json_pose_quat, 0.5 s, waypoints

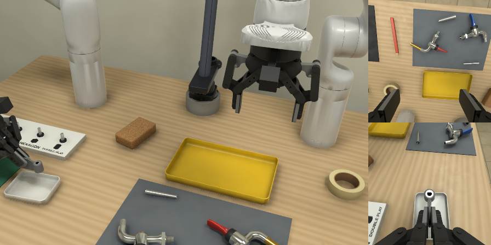R 442 -300 92, -3 65 -76, 100 4 0, 3. L 416 197 287, 0 0 -100, 0 -100 0, 85. Camera 991 214 647, -79 -22 -57, -27 96 1
{"right": {"position": [0.442, -0.300, 0.092], "rotation": [0.249, -0.649, -0.678, -0.238], "gripper": 0.003}, "left": {"position": [0.416, 0.197, 0.287], "rotation": [0.000, 1.000, 0.000, 0.000], "gripper": 0.085}}

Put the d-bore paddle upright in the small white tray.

{"right": {"position": [0.444, -0.303, 0.080], "rotation": [0.245, -0.650, -0.679, -0.236], "gripper": 0.000}}
